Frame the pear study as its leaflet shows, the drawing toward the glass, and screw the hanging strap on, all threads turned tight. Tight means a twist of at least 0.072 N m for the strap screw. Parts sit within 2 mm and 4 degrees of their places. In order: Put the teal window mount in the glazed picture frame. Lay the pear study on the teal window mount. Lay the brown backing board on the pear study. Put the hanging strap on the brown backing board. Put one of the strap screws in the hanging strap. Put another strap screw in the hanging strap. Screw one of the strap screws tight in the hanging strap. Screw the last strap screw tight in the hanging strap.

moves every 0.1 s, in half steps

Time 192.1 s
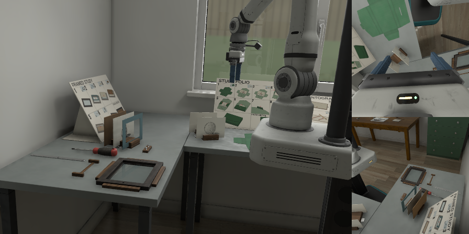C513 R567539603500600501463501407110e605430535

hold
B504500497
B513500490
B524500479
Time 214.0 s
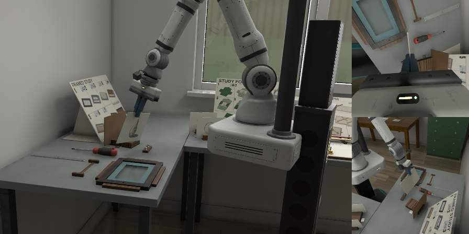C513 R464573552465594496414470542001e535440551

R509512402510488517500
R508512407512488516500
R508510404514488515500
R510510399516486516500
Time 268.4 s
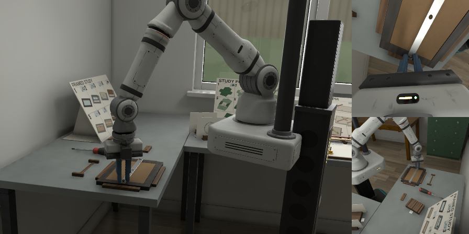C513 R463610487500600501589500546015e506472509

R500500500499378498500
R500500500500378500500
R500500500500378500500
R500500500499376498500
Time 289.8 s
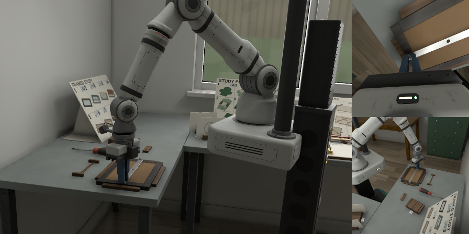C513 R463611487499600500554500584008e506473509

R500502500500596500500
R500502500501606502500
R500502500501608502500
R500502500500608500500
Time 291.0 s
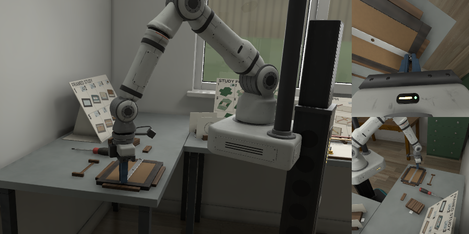C513 R463611487500600501529501404008e506473509

R500502500503606501500
R500502500500606500500
R500502500500606500500
R500502500500606500500
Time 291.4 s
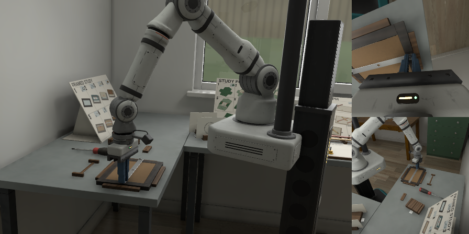C513 R463611487500600501455501411008e506473509

R500502500501606502500
R500502500501608502500
R500502500500608500500
R500502500500606500500
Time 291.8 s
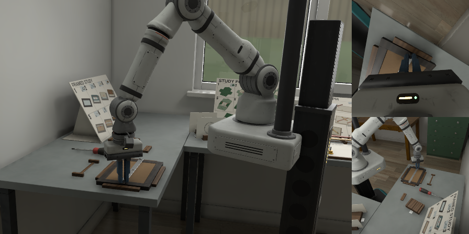C513 R463611487500600500406500467008e506473509

R500502500501606502500
R500502500501606502500
R501502502500584500510
R501502502500542500507
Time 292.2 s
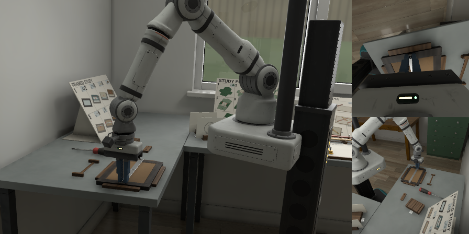C513 R463611487500600500405500531011e506473509

R501502502500512500500
hold
R500502500502476499500
R500502500502432499500
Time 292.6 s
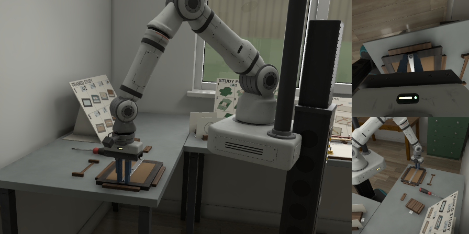C513 R463611487500600501402500521016e506473509

R500502500499398498500
R500502500499386498500
R500502500499386498500
R501502497499386498500
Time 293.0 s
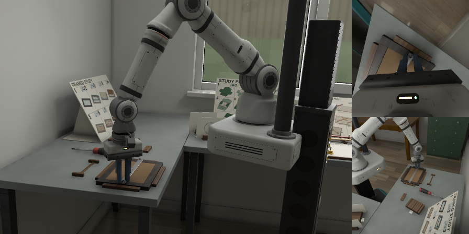C513 R463611487500600501417500444015e506473509

R501502497499410498485
R502502499500454500500
hold
hold
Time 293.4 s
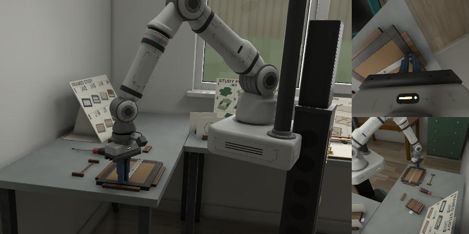C513 R463611487499600501438500422008e506473509

hold
hold
R500502500500526500500
R500502500500568500500
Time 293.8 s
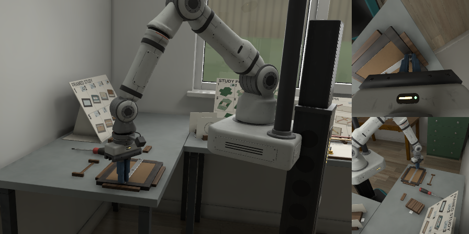C513 R463611487500600501429500430008e506473509

R500502500500602500500
R500502500500614500500
R500502500501616502500
R499502503501616502500
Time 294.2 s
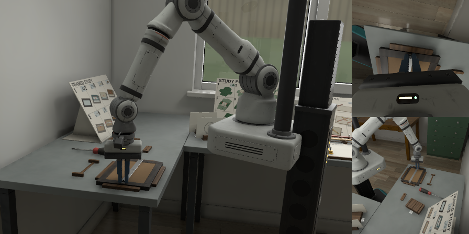C513 R463611487500600501400500501008e506473509

R499502503500592500510
R501502502500548500507
R500502500
hold
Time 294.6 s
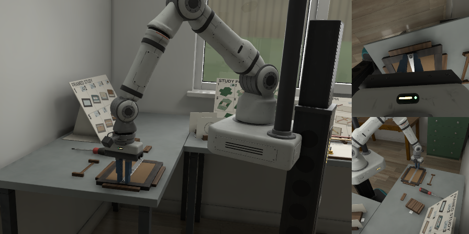C513 R463611487500600500405500532015e506473509

hold
hold
R498500501
R498498501
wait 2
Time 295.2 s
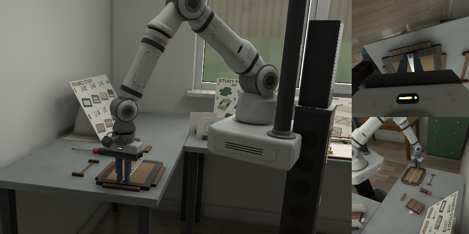C513 R463610487500600500405500532015e506473509

R500498500500500500485
hold
hold
hold
hold
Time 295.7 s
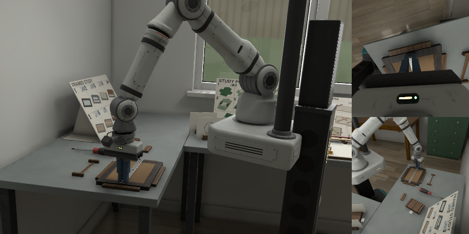C513 R463610487500600500405500532007e506472509

hold
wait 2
R500500500500526500500
R500500500500552500500
R500500500500564500500
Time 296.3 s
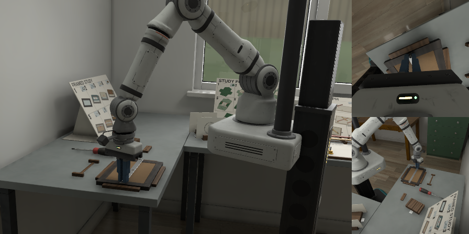C513 R463610487500600500415500553008e506472509

R500500500500558500500
R500500500500536500500
R500500500500514500500
hold
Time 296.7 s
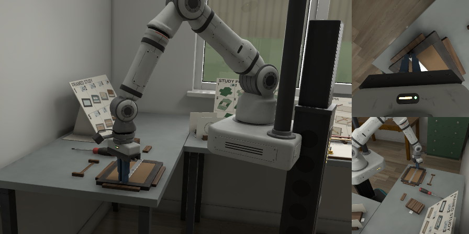C513 R463610487500600500429500570008e506472509

hold
R500500500501500502510
R500500500501500502507
hold
hold
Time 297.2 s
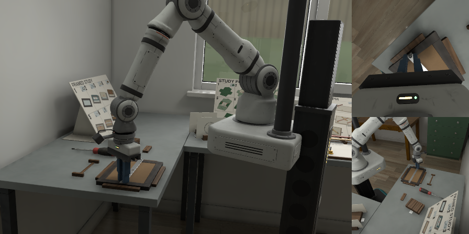C513 R463610487499600500429499571015e506472509

R500500500500492500500
R500500500499454498500
R500500500499412498500
R500500500499390498500
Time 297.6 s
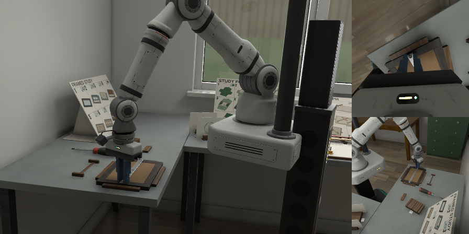C513 R463610487500600500411500545015e506473509

R500500500500386500500
R500500500500386500500
R500500500500384500500
R500500500499384498500
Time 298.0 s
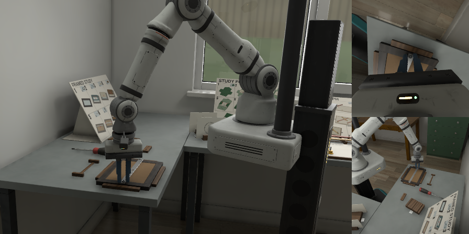C513 R463610487500600501406500465015e506473509

R500500500499384498500
R500500500499386498500
R500500500500386500500
R500500500500386500500
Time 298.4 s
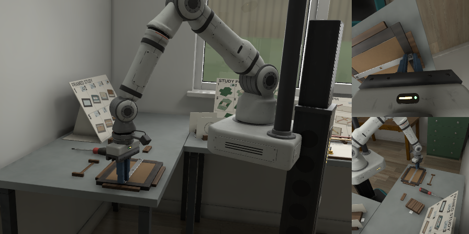C513 R463611487500600501463500407015e506473509

R500498500500384500500
R500498500499384498500
R500500500501386497500
R500500500500386500500
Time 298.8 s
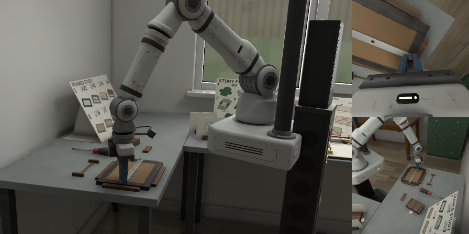C513 R463610487500600501534501406015e506473509

R500500500500384500500
R501500502499384498500
R500500500499386498500
R500500500500386500500
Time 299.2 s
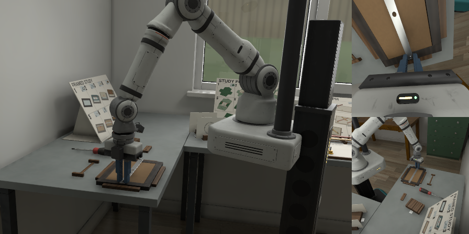C513 R463611487500600501596500471015e506473509

R500498500500384500500
R500500500500384500500
R500500500499386498500
R500500500499386498500
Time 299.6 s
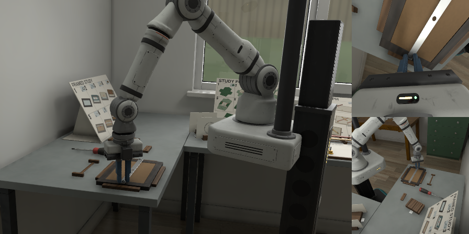C513 R463611487500600501586500551015e506473509

R500500500500392500500
R500502500500430500500
hold
hold
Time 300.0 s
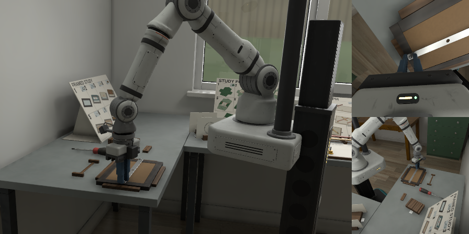C513 R463611487500600501550500587015e506473509

hold
R500502500500500500485
hold
hold
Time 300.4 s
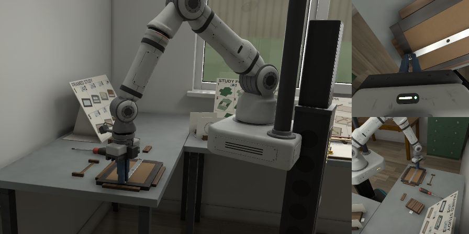C513 R463611487499600501550500587008e506473509

hold
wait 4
R501502502500536500500
R501502502500572500500
R500502500500590500500
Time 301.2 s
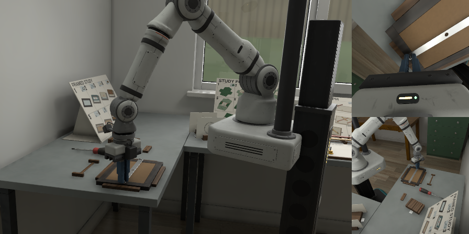C513 R463611487499600500569500572008e506473509

R500502500500588500500
R500502500503568501500
R500502500503546501500
R500500500500490500500
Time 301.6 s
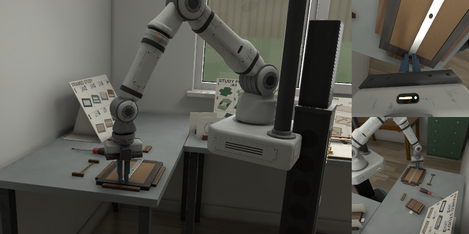C513 R463611487499600501595500531008e506473509

hold
hold
hold
hold
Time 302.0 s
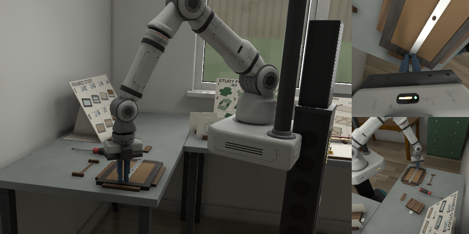C513 R463611487499600501591500541008e506473509

R500500500500530500500
R500500500498560501500
R500500500498576501500
R500500500500574500500
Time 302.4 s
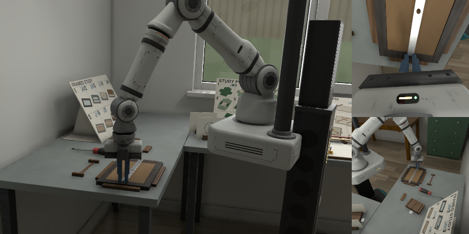C513 R463611487499600500600501501008e506473509

R500500500502556499500
R500500500500536500500
R500500500500526500500
R500500500500526500500
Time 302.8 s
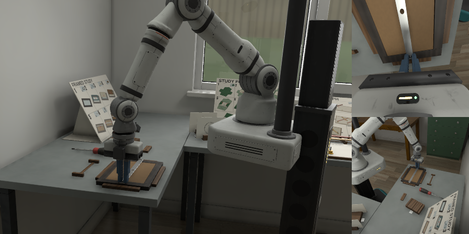C513 R463611487499600500597501475008e506473509

R500500500500526500500
R500500500500528500500
R500500500500546500500
R500500500501564502500
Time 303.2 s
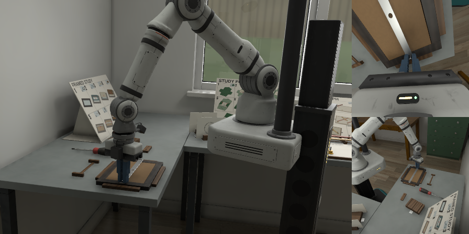C513 R463611487499600500586501449008e506473509

R500500500501574502500
R500500500500572500500
R500500500500556500500
R500500500500538500500
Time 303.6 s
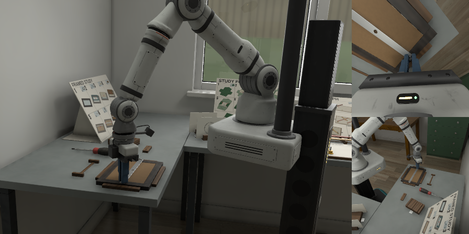C513 R463611487499600501555501416008e506473509

R500500500500528500500
R500500500500524500500
R500500500500524500500
R500500500500528500500
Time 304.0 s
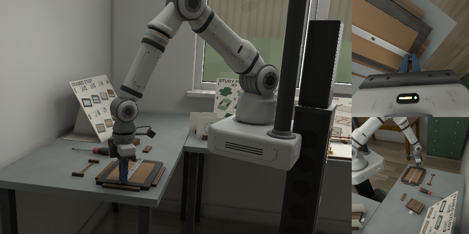C513 R463611487499600501539501408008e506473509

R500500500500546500500
R500500500500560500500
R500500500500544500500
hold
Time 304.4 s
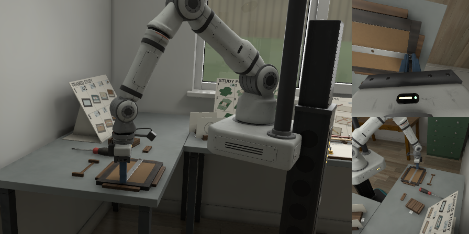C513 R463611487499600501508501400008e506473509

hold
hold
R500500500500500500510
R500500500500500500507
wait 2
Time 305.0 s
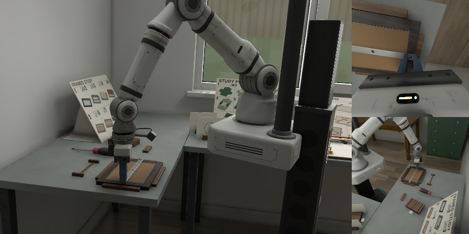C513 R463611487499600501508501400015e506473509

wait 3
R500502500
R500502500500500500485
hold
hold
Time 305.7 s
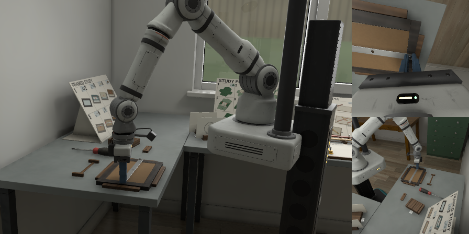C513 R463611487499600500508500400008e506473509

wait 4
R500500500
hold
hold
hold
R500500500501526502500
R500500500501550502500
R500500500500562500500
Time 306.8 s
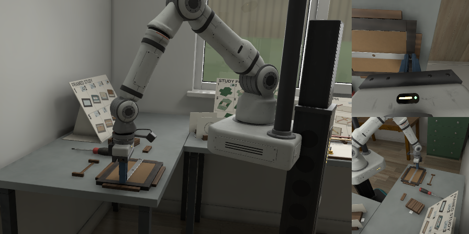C513 R463611487499600501491501400008e506473509

R500500500500560500500
R498500501500546500500
R500500500500530500500
R500500500500522500500
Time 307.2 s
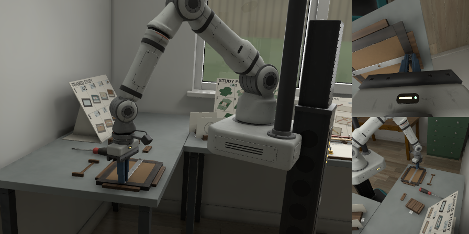C513 R463611487500600501460501408008e506473509

R500500500500522500500
R500500500500522500500
R500500500500524500500
R500500500501536502500
